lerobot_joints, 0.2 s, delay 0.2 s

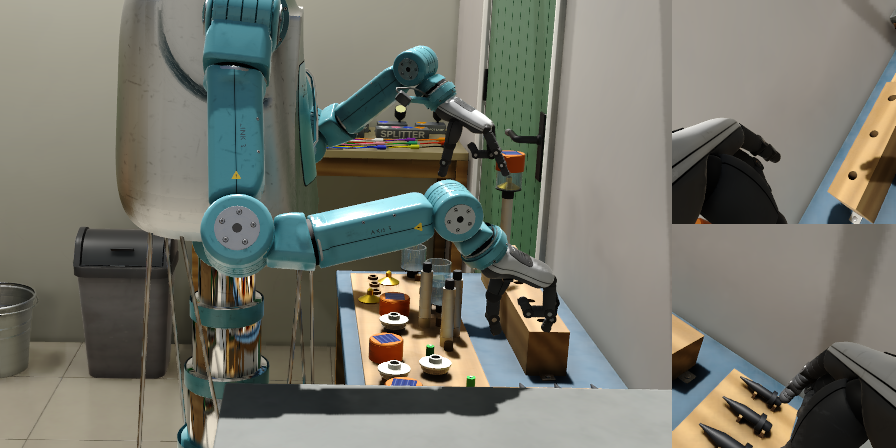R joints -2 30 1 109 36 -59 11, 440 -305 905, 7 22 -97, 100 1 8, 37, tips 15 10 125, 15 80 125, 6 44 74. L joints 16 26 -14 128 28 -86 9, 438 184 1023, 10 -5 -99, -91 39 -11, 72, tips 15 12 123, 15 -105 124, 6 -44 74. Torso joints 412. Base. Camera 133 -1652 1404, 3 97 -26, 100 -2 3
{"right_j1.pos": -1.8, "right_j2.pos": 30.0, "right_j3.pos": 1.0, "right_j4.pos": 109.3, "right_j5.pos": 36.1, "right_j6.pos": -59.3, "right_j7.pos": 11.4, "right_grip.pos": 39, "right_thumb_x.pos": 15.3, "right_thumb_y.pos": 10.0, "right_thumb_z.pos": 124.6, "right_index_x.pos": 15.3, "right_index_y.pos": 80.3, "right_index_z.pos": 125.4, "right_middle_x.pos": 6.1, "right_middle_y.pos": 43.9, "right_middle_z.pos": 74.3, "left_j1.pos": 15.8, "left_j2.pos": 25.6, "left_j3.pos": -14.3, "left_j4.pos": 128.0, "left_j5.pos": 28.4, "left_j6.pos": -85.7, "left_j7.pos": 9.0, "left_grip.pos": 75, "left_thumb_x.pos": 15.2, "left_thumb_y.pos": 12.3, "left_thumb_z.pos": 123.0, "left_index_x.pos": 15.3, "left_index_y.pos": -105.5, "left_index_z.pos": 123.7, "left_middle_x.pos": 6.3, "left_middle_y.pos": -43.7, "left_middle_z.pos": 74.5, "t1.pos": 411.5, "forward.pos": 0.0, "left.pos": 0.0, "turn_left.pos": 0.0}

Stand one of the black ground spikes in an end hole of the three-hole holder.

{"right_j1.pos": 1.0, "right_j2.pos": 28.3, "right_j3.pos": -2.4, "right_j4.pos": 89.4, "right_j5.pos": 49.2, "right_j6.pos": -42.0, "right_j7.pos": -2.6, "right_grip.pos": 25, "right_thumb_x.pos": 15.3, "right_thumb_y.pos": 17.1, "right_thumb_z.pos": 124.6, "right_index_x.pos": 15.3, "right_index_y.pos": 71.6, "right_index_z.pos": 124.9, "right_middle_x.pos": 6.1, "right_middle_y.pos": 43.9, "right_middle_z.pos": 73.8, "left_j1.pos": 1.2, "left_j2.pos": 40.5, "left_j3.pos": 4.9, "left_j4.pos": 131.6, "left_j5.pos": 59.0, "left_j6.pos": -73.7, "left_j7.pos": -11.0, "left_grip.pos": 75, "left_thumb_x.pos": 15.2, "left_thumb_y.pos": 12.0, "left_thumb_z.pos": 123.1, "left_index_x.pos": 15.6, "left_index_y.pos": -105.7, "left_index_z.pos": 124.2, "left_middle_x.pos": 6.3, "left_middle_y.pos": -43.4, "left_middle_z.pos": 74.3, "t1.pos": 411.6, "forward.pos": 0.0, "left.pos": 0.0, "turn_left.pos": 0.0}
